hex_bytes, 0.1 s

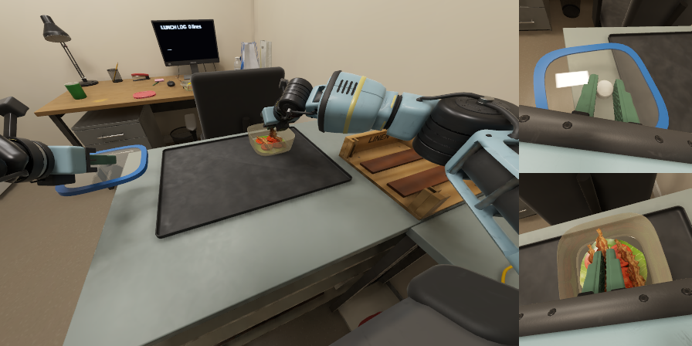R 42 288 596, -24 69 68, 94 0 33, 5. L -368 244 328, 2 59 81, 100 0 -2, 22. Base. Head -22 41. Camera 375, 0 66 75, 100 0 0

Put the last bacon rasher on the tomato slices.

7AA7FA85580B81F80DF03800800800800800800DFB800800800800800
